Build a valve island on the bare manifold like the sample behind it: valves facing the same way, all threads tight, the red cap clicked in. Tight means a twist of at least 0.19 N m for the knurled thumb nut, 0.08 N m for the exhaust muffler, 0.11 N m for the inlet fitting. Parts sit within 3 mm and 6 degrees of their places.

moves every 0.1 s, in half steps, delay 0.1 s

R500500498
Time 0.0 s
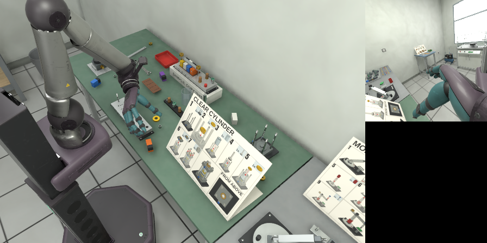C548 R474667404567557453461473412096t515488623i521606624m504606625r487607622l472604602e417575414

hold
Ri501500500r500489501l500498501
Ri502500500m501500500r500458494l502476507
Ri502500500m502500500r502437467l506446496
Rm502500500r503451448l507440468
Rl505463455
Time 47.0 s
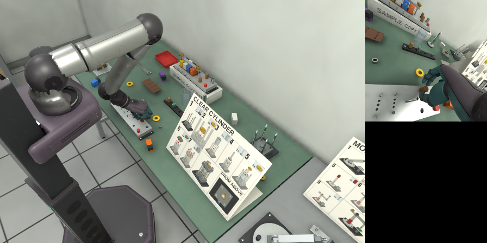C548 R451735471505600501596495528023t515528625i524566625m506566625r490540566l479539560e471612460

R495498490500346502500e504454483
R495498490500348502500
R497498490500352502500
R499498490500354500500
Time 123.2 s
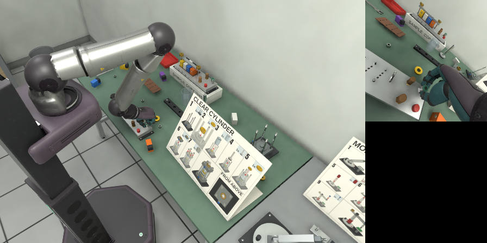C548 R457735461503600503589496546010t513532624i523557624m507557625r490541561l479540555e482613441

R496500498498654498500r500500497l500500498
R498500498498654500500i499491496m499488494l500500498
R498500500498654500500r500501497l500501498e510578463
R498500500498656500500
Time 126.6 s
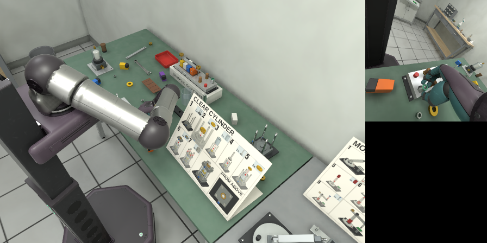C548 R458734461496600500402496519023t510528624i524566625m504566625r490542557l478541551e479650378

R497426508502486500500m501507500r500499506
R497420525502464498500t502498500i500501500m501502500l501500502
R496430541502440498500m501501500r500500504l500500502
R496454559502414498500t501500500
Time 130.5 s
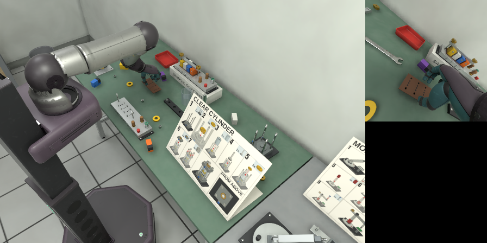C548 R455736540501600501579499561043t515518624i524576625m506576625r490541566l479539560e466623466

R502518496
R502522496500502502500
R502520496
R502516498
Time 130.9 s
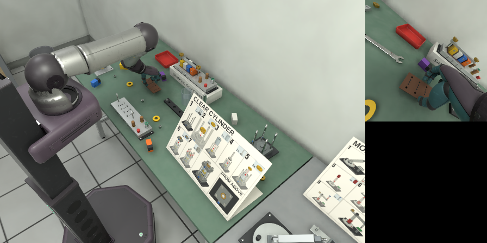C548 R455739540501600501579499561043t515518624i524576625m506576625r490541566l479539560e466625466

R500508498500500500500
hold
hold
R500502498500498500500t500505500i500495500m500495500
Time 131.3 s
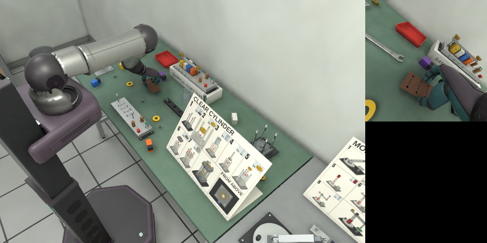C548 R456741540500600501579499561043t515518624i524576625m506576625r490541566l479539560e466626466

R500502498500496500500
R500502496500498500500e502508498
R498502496500502500500t500504500i500495500m500499500e500510500
Rt501500500i499500500e500512500
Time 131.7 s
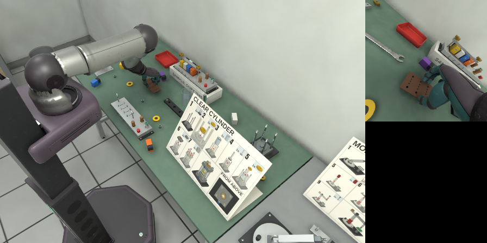C548 R456741540501600501579499561038t515520624i524572625m506574625r490541566l479539560e466626466

Rt501504499i499498499m500497499r500500499
Rt501509498i499496499m500495498r500500497l500500497
Rt501510498i500495499l501500497
R500502496m500494499r500500497
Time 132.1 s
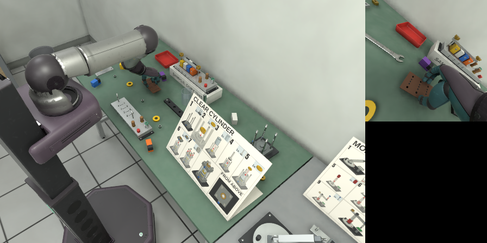C548 R456741540501600501580499561038t515520624i524572625m506574625r490541564l479539557e466627466

R500500496r500500497l501501498
R500492496l500500498
R500476496r500500497l500500498
R497444494l500500498
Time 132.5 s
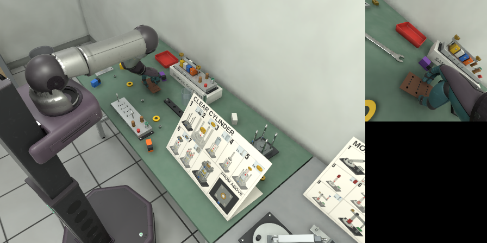C548 R455740540501600501580499561038t514520624i524572625m506574626r490540561l479539555e466626466

R495408489r500501497l500501498
R482382466e525408471
R467366437r500501498l500501498e529390457
R447366401e532388444
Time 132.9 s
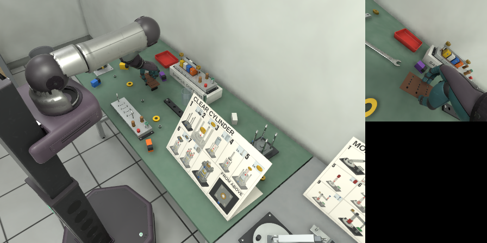C548 R454727538500600501580499561037t514520624i524572625m506574626r490541558l479540553e468618464

R430374371498498500500r500501498e526390441
R417402348e520410445
R412434337498498500500e515438456
R412468337e511474473
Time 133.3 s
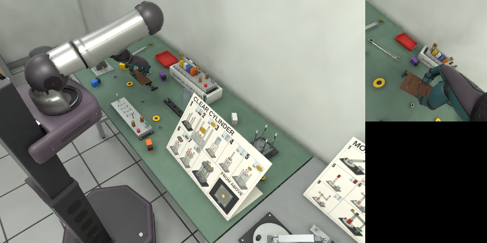C548 R444709519501600501579499561037t514520624i524572625m506574626r490542556l478541551e473601456

R417496344500498500500e507506491
R427528367e503538512
R442558396e501570524
R462588432e496592533
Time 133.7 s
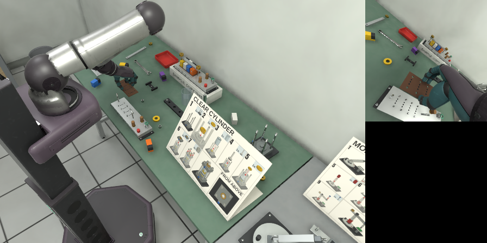C548 R430710494501600501579499562037t514520624i524572625m506574626r490542556l478541551e474602454

R478606462e493604531
R490610481
R495602490
R497576494
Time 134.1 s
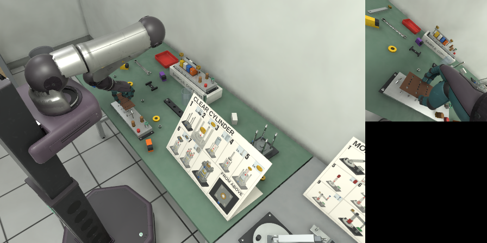C548 R428726490501600501579499562037t514520624i524572625m506574626r490542556l478541551e473617459

R500550496
hold
hold
hold
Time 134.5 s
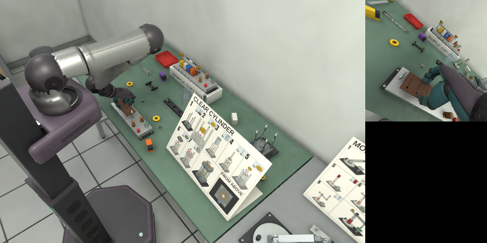C548 R428733490501600501579499562037t514520624i524572625m506574626r490542556l478541551e472622460

hold
R500500498
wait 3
R500500498
R500502500498502498500
R500504500
R498506500
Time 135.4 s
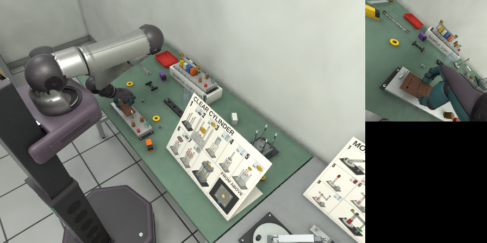C548 R428733490501600500579499561037t514520624i524572625m506574626r490542556l478541551e471623460

R498506498
R500506498
R500506498
R500506498
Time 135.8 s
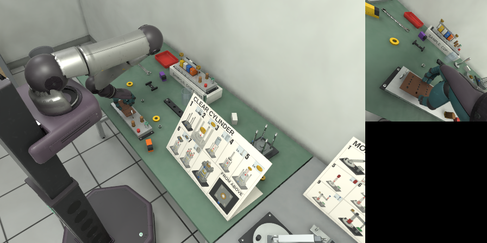C548 R428734490501600500579499561037t514520624i524572625m506574626r490542556l478541551e471624461

R500506498
R500506498
R500506498
R500506498
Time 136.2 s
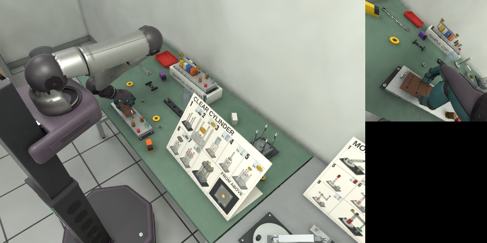C548 R428735490501600499579499561037t514520624i524572625m506574626r490542556l478541551e471625461

R500506498
R500506498
R500506498
R500506498
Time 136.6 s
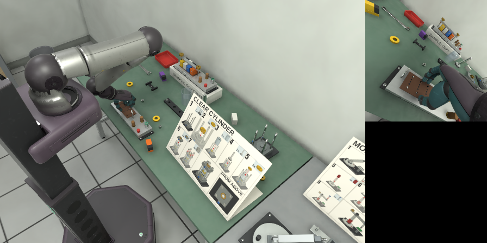C548 R428737490501600500579499561037t514520624i524572625m506574626r490542556l478541551e470626461

hold
hold
hold
hold
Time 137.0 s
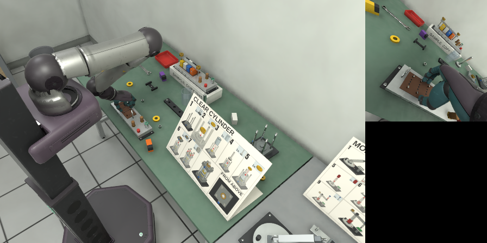C548 R428737490501600500579499561037t514520624i524572625m506574626r490542556l478541551e470626461

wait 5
Rt501508499i499498500m500497499r499501500
R502498496t501497501i500507501m500506500r500499504l500499502
R502496496t501484501i500518501m500516500r500498508l501499506e505500493
R502494498t500480500i500521500m500518500r500499506l500499504e503502494
R500486498t500483499r500500503
R500474498500502500500t500492499r500500502l500500502
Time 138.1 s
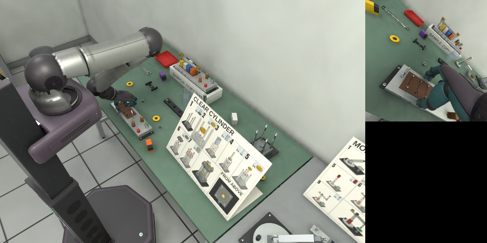C548 R428737490501600500579499561071t515505625i524591626m506590626r490541563l478540556e471626461

R503446492500506502500r500500502
R510420483498516504500m500501500r500500502
R526410461497536508500l500500502
R540418439494558515500t500501500r500499501e550446422
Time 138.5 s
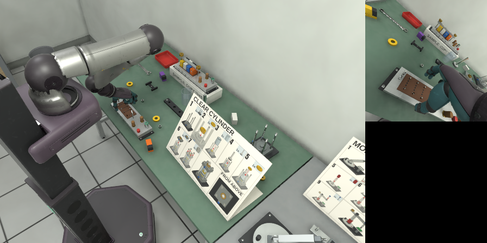C548 R429729489500600499582500557079t515499624i524593625m507593625r490541565l478540558e473618458

R557442415488582519500e559468397
R569468398483600524500e565484374
R578486387475612525500l501499500e560492365
R580496381471618525500e553500355
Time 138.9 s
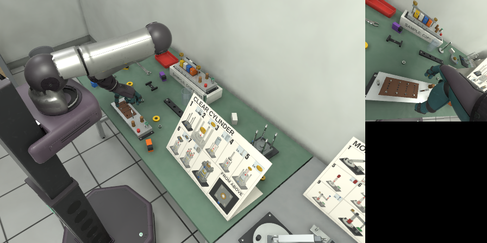C548 R436720478491600496596510525078t515500624i524593625m507593625r490540566l478540559e480614446

R579498379464618524500e541500359
R579500379458618523500e531500364
R579502379454616521500e521506375
R580506381450614520500e512514390
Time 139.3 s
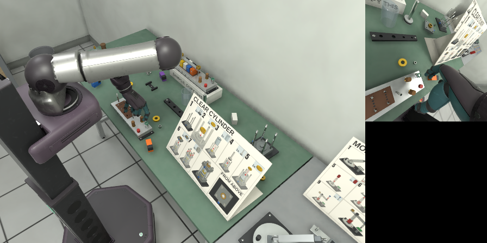C548 R449720457472595490586521454078t515500624i524593625m507593625r490540566l479539559e489614419

R574522387447606516500e508532409
R567540396447594516500
R552558420457572511500
R536566442469550507500
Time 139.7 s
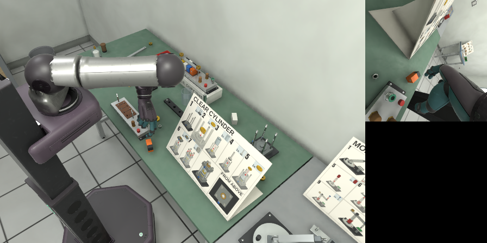C548 R460723440456589485546508412078t515500624i524593625m507593625r490540566l479539559e490620406

R520558466480530504500
R508540481
R503522492
hold
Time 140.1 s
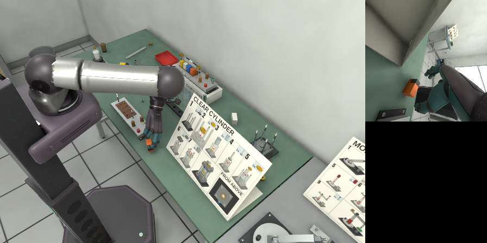C548 R464731435451586484531499405078t515500624i524593625m507593625r490540566l479539559e489625406

hold
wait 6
R496500500
hold
hold
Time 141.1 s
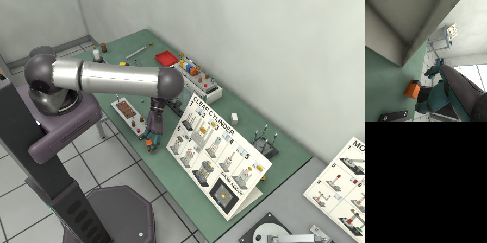C548 R464732435451585483530499405078t515500624i524593625m507593625r490540566l479539559e489626407

hold
hold
R498508500t500506500i500495500m500495500
R498520500
R496534502t500506500i500495500m500495500
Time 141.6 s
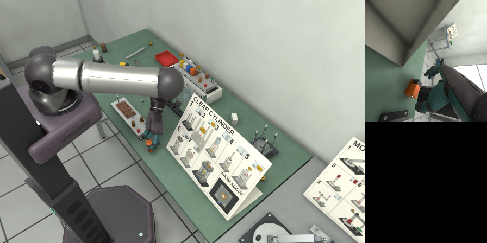C548 R463733435451585483530499405070t515505624i524590625m506590625r490540566l479539559e489627407

R496542502t500506500i500495500m500495500
R496540500t500505500i500495500m500495500
R498532500t500505500i500495500m500495500
R498520498t500505500i500495500m500495500
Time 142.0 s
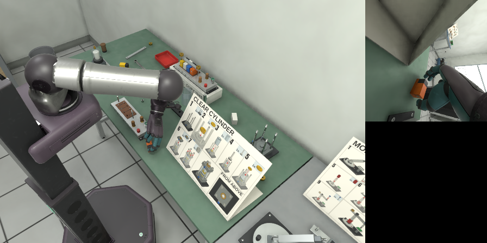C548 R463739435451585483530499405058t515511624i524584625m506584626r490540566l479539559e489632409

Rt500504500i500495500m500495500
Rt500504500i500495500m500495500
Rt500504500i500495500m500495500
Rt500504500i500495500m500495500
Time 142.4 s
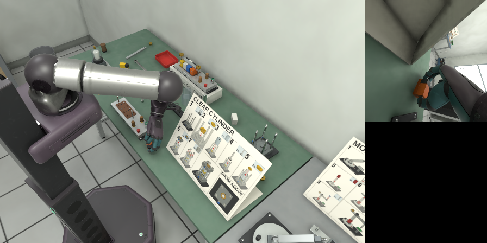C548 R463741435451585483530499405047t515515624i524577626m506578626r490540566l479539559e489633410

Rt500503500i500499500m500498499
Rt501511499i500496499m500496498r500501498l500501498
Rt501519497i499492499m500492498r500500497l500500497
Rt502520497i499491499m500491498r500500497l501500497
Rt502521496i499489498m499489497r500500497l501500497
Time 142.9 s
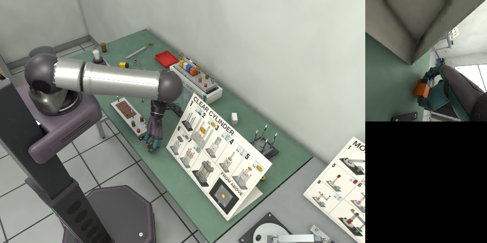C548 R463741435451585483530499405045t515516624i524577625m507577625r490540564l479539558e489633410

Rr500500497
Rr500500497l500500498
R498490500m500489498r500500497l500500498
R498478500
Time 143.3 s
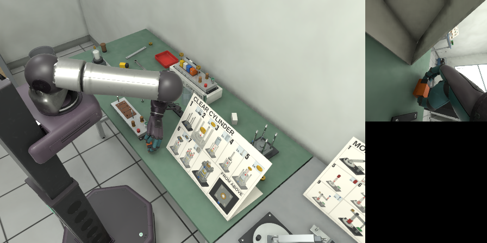C548 R463741435451585483530499405044t515517624i524576625m506576625r491540560l479539554e489633409

R500446500t501521496m500490498r500501498l500501498e504468485
R500416498500498500500e507440475
R496388502502494498500e507420473
R491376509506488495500r499501499l500501499
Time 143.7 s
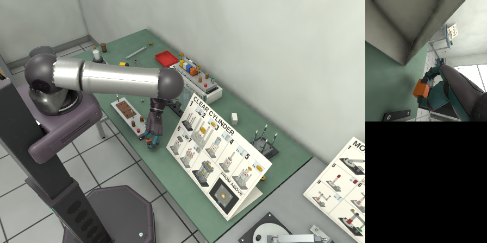C548 R463730435451586483531499405044t515516624i524576625m506576625r491541558l479540552e489625407

R481386524511470491500
R468406542517450488500
R453438564520426484500r500501499l500501499e494444575
R442466579522408480500e490468608
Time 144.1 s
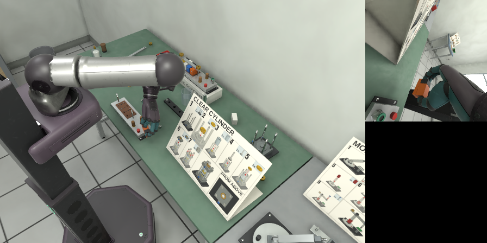C548 R460715440460590480551503414044t515516624i524576625m506576625r490541557l478541551e489612410

R436484592520396480500e477486643
R432492594514388480500e467498659
R430496596508386481500
R430498596502384484500
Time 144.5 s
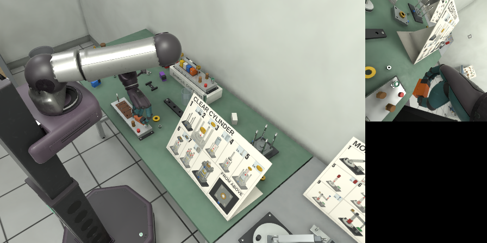C548 R452713453481594473586502449044t515516624i524576625m506576625r490542556l478542551e487610426

R430498596495384487500e423500665
R432500596487384487500e414498654
R432500594479386490500e407498639
R435502590473392491500e410494618
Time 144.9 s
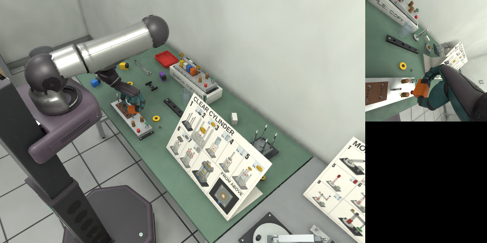C548 R442713469511593465598495517044t515516624i524576625m506576625r490542556l478542551e473610457

R444506579471408493500
R454518561473426495500
R468540542482450498500
R482562522488470499500
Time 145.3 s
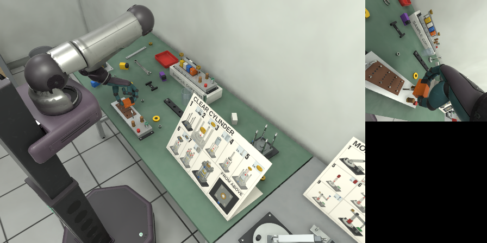C548 R435715480529587461583497555044t515516624i524576625m506576625r490542556l478542551e464610468

R493576509
R496580502
R498564498e489556509
R500544498
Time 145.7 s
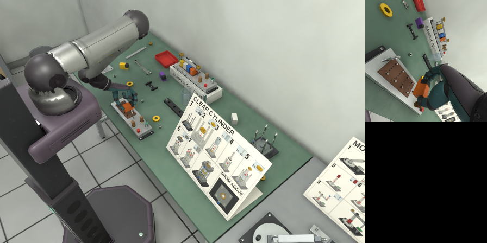C548 R434727482533586460578499563044t515516624i524576625m506576625r490542556l478542551e458619474

hold
R502510498
hold
hold
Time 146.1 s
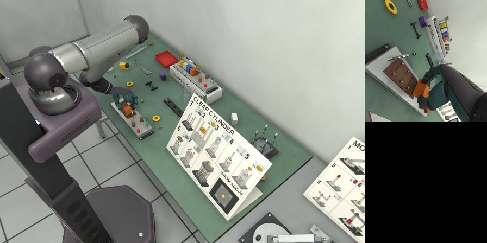C548 R434730482533586460578499563044t515516624i524576625m506576625r490542556l478542551e458622474

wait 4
R500498496
R502498496
hold
hold
hold
R502500496498500498500
R502500496496500498500
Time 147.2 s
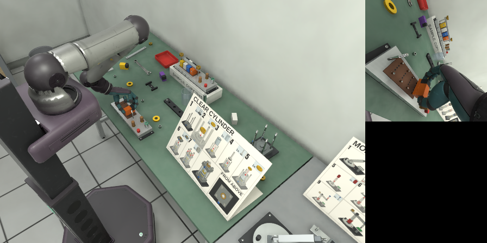C548 R434730482533586460578499563044t515516624i524576625m506576625r490542556l478542551e458622474

R502502496494500499500
R500504496
R500506496
R500506496
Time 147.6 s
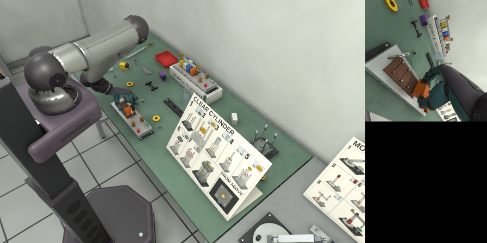C548 R434731481533584458578500563044t515516624i524576625m506576625r490542556l478542551e457622475

R500506498
R500508498
R500508498
R500510498
